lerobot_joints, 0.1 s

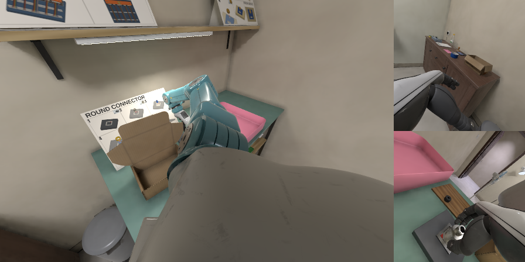R joints 37 88 -60 52 -73 101 -4, 183 -678 64, 0 0 -100, -80 60 0, 38, tips 15 20 124, 24 74 126, 7 73 125. L joints -11 17 8 144 32 -63 65, 415 194 146, 38 -77 -52, -86 -50 11, 96, tips 15 12 123, 21 -106 124, 4 -106 125. Torso joints 278. Base. Head -86 39. Camera 86 -85 563, 6 -77 -63, -100 -8 0
{"right_j1.pos": 36.6, "right_j2.pos": 88.1, "right_j3.pos": -60.3, "right_j4.pos": 51.9, "right_j5.pos": -72.8, "right_j6.pos": 101.0, "right_j7.pos": -4.3, "right_grip.pos": 39, "right_thumb_x.pos": 15.0, "right_thumb_y.pos": 20.4, "right_thumb_z.pos": 124.4, "right_index_x.pos": 24.1, "right_index_y.pos": 73.5, "right_index_z.pos": 125.5, "right_middle_x.pos": 6.7, "right_middle_y.pos": 73.1, "right_middle_z.pos": 125.2, "left_j1.pos": -11.4, "left_j2.pos": 16.7, "left_j3.pos": 8.2, "left_j4.pos": 143.8, "left_j5.pos": 32.5, "left_j6.pos": -63.0, "left_j7.pos": 65.2, "left_grip.pos": 100, "left_thumb_x.pos": 15.1, "left_thumb_y.pos": 11.9, "left_thumb_z.pos": 123.1, "left_index_x.pos": 21.2, "left_index_y.pos": -105.6, "left_index_z.pos": 124.3, "left_middle_x.pos": 4.1, "left_middle_y.pos": -106.1, "left_middle_z.pos": 125.3, "t1.pos": 277.7, "forward.pos": 0.0, "left.pos": 0.0, "turn_left.pos": 0.0, "pan.pos": -85.6, "tilt.pos": 39.4}

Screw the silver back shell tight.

{"right_j1.pos": 34.8, "right_j2.pos": 93.1, "right_j3.pos": -61.2, "right_j4.pos": 68.3, "right_j5.pos": -83.0, "right_j6.pos": 94.8, "right_j7.pos": -15.2, "right_grip.pos": 40, "right_thumb_x.pos": 15.1, "right_thumb_y.pos": 20.2, "right_thumb_z.pos": 124.4, "right_index_x.pos": 24.1, "right_index_y.pos": 73.9, "right_index_z.pos": 125.5, "right_middle_x.pos": 6.7, "right_middle_y.pos": 73.0, "right_middle_z.pos": 125.2, "left_j1.pos": -11.5, "left_j2.pos": 16.7, "left_j3.pos": 8.2, "left_j4.pos": 143.8, "left_j5.pos": 32.5, "left_j6.pos": -62.9, "left_j7.pos": 65.2, "left_grip.pos": 100, "left_thumb_x.pos": 15.1, "left_thumb_y.pos": 11.9, "left_thumb_z.pos": 123.1, "left_index_x.pos": 21.2, "left_index_y.pos": -105.6, "left_index_z.pos": 124.3, "left_middle_x.pos": 4.1, "left_middle_y.pos": -106.1, "left_middle_z.pos": 125.3, "t1.pos": 277.7, "forward.pos": -0.1, "left.pos": 0.0, "turn_left.pos": 0.0, "pan.pos": -85.5, "tilt.pos": 39.4}
